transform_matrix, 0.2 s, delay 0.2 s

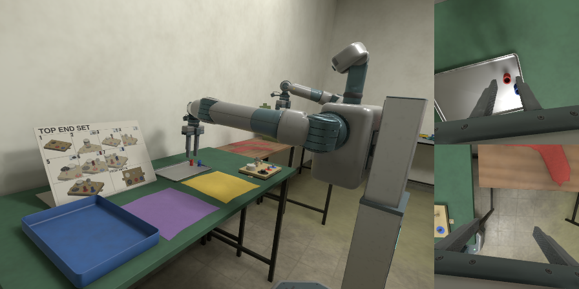R 589 -520 232, 0 0 -100, 0 -100 0, 128. L 787 112 67, 0 0 -100, 0 -100 0, 45. Base. Camera -190 1039 448, 63 -74 -23, -74 -66 8
right matrix: 1.000 -0.001 -0.002 0.589 -0.001 -1.000 0.001 -0.520 -0.002 -0.001 -1.000 0.232; gripper: 0.128
left matrix: 1.000 -0.004 0.000 0.787 -0.004 -1.000 0.001 0.112 0.000 -0.001 -1.000 0.067; gripper: 0.045
base: 0.000 0.000 0.000

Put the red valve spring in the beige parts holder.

right matrix: 1.000 0.000 -0.001 0.589 0.000 -1.000 0.000 -0.519 -0.001 0.000 -1.000 0.232
left matrix: 1.000 -0.004 0.000 0.787 -0.004 -1.000 0.001 0.111 0.000 -0.001 -1.000 0.032
